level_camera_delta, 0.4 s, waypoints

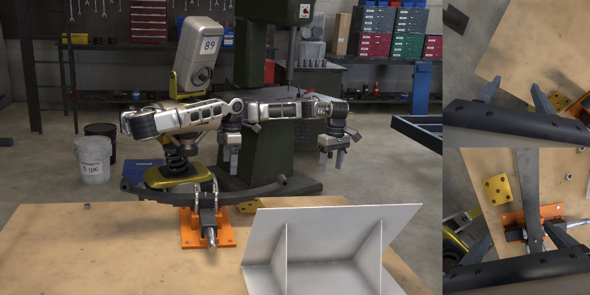R 47 518 1315, 0 100 0, 17 0 -98, 110. L 407 539 1373, 0 100 0, -88 0 -48, 64. Base. Camera 720, 1 33 94, 100 -3 0

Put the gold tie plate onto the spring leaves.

R571546554499495500500 L500500500500500500500 B500500500
